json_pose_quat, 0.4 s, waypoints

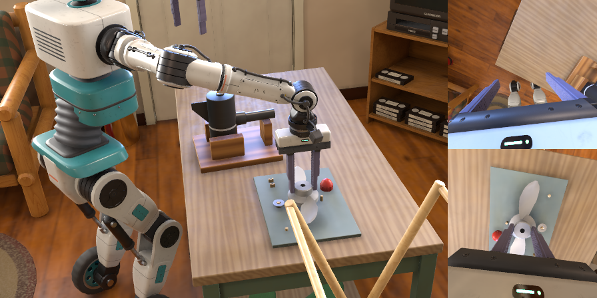R 205 -727 66, 0 0 -100, -81 58 0, 47. L 441 -11 280, 0 0 -100, 0 -100 0, 128. Base. Camera -701 -1515 924, 54 66 -52, 74 -67 -8
{"right": {"position": [0.205, -0.727, 0.066], "rotation": [0.001, -0.456, 0.890, 0.000], "gripper": 0.047}, "left": {"position": [0.441, -0.011, 0.280], "rotation": [0.000, 1.000, 0.001, 0.000], "gripper": 0.128}, "base": [0.000, 0.000, 0.000]}

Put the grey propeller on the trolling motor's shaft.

{"right": {"position": [0.220, -0.616, 0.174], "rotation": [-0.002, -0.350, 0.937, 0.001], "gripper": 0.042}}
